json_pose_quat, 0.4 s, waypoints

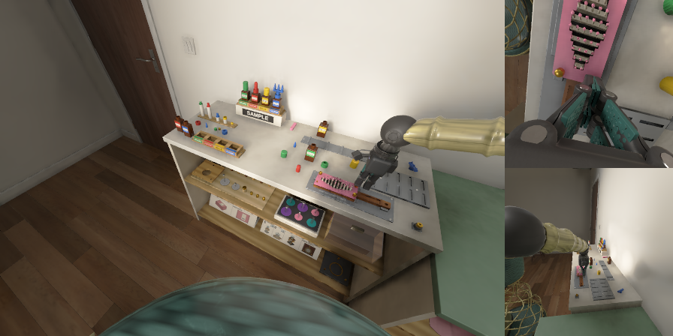R 643 -310 54, 2 2 -100, 94 -34 1, 0. Base. Head 10 45. Camera 128 13 592, 69 12 -71, 17 -99 0
{"arm": {"position": [0.643, -0.310, 0.054], "rotation": [0.002, -0.819, -0.574, -0.011], "gripper": 0.000}, "base": [0.000, 0.000, 0.000], "head": [0.168, 0.791]}

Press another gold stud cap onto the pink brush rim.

{"arm": {"position": [0.643, -0.311, 0.071], "rotation": [-0.001, -0.817, -0.576, -0.007]}, "base": [0.000, 0.000, 0.001]}
